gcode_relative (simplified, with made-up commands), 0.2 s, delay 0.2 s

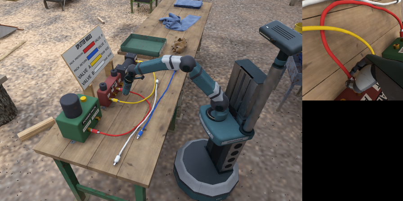R 614 -354 878, 6 -72 -70, 47 64 -61, 6, tips 15 32 124, 18 62 125, 6 43 69. Base. Camera 715 839 1872, -18 -71 -68, -97 24 0

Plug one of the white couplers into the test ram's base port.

G91 G1 X0.0 Y0.0 Z0.0 A0.0 B0.0 C0.0 S17.6
M100 (thumb) -0.1 2.2 -0.1
M100 (index) 1.1 -1.4 0.2
M100 (middle) 0.0 -0.1 1.4
